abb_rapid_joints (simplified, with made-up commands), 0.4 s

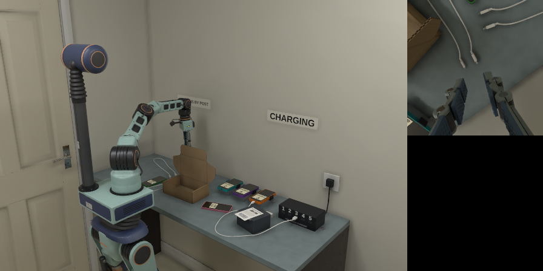R joints -42 69 -59 44 51 83 32, 668 253 205, 6 -4 -100, 45 89 -1, 30. Torso joints 452. Base. Camera -850 -1301 938, 70 65 -29, 68 -73 -1
MoveAbsJ [-41.7,69.0,-59.4,44.1,51.3,82.8,31.8], v10, fine, tool0;
g_MoveTo 30.4;
Set_torso [452.0];
Set_base [0.0,0.0,0.0];

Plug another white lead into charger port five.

MoveAbsJ [-43.4,75.4,-57.7,49.4,54.8,73.1,30.0], v300, fine, tool0;
